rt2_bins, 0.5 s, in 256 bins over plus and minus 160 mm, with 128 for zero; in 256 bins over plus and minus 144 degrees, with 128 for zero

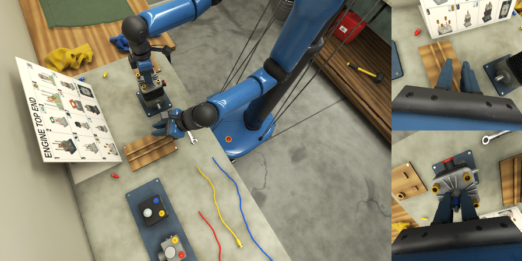R 540 145 170, 1 0 -100, -24 97 0, 20. L 512 354 127, 76 -10 -65, -14 -99 0, 20. Base. Camera 418 678 853, -6 -39 -92, -100 8 3

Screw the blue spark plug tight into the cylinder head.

0 128 128 127 128 128 128 159 128 128 128 128 128 128 200 128 128 128
